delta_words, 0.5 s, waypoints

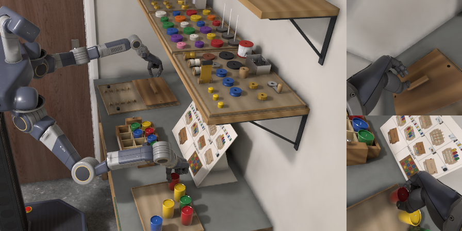R 65 1132 1219, 0 100 0, 62 0 78, 25, tips 15 18 125, 15 72 125, 6 44 71, -10 40 64, -21 39 57. L -50 1077 2002, 0 100 1, -94 0 -33, 16, tips 15 -32 124, 23 -63 125, 6 -62 125, -10 -40 66, -21 -39 60. Base. Camera 2026, 3 56 83, 100 -5 0

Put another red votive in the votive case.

R left 10 up 77 away 15 tipaway 0 close 15t502519496i502481495m500500495r500500496l501500497 L right 0 close 1t500499500i500500500m500501500l500500500 B500500500
